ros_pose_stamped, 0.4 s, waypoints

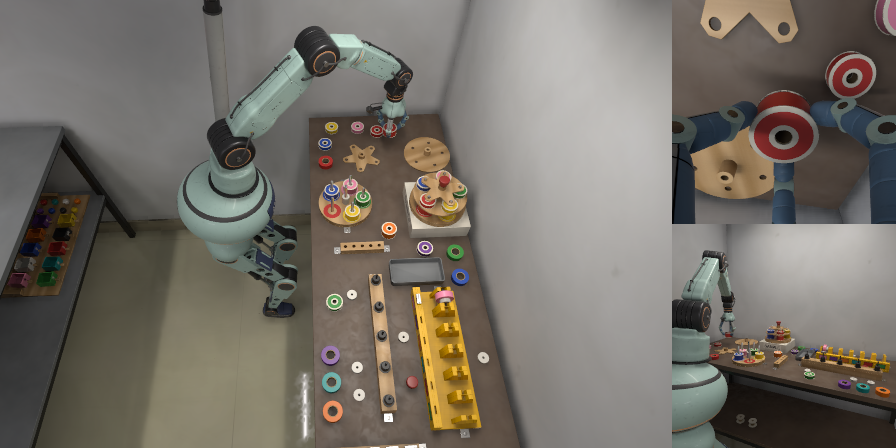R 510 241 95, 0 0 -100, 28 96 0, 46, tips 0 -31 146, 27 15 146, -26 15 146. Base. Camera 242 -947 1290, 3 54 -84, 100 -5 0
pose: {position: {x: 0.5098, y: 0.2412, z: 0.0949}, orientation: {x: -0.144, y: -0.990, z: -0.002, w: 0.000}}
gripper: {position: 0.0457}
thumb: {thumb_x: 0.0000, thumb_y: -0.0313, thumb_z: 0.1458}
index: {index_x: 0.0269, index_y: 0.0154, index_z: 0.1458}
middle: {middle_x: -0.0263, middle_y: 0.0151, middle_z: 0.1456}
base: {forward: 0.0000, left: 0.0000, turn_left: 0.000}

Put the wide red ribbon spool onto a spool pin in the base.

pose: {position: {x: 0.4223, y: 0.1246, z: 0.1217}, orientation: {x: -0.137, y: -0.991, z: 0.001, w: 0.002}}
gripper: {position: 0.0308}
thumb: {thumb_x: 0.0000, thumb_y: -0.0192, thumb_z: 0.1417}
index: {index_x: 0.0108, index_y: 0.0062, index_z: 0.1398}
middle: {middle_x: -0.0115, middle_y: 0.0069, middle_z: 0.1395}
base: {forward: 0.0001, left: 0.0001, turn_left: 0.000}
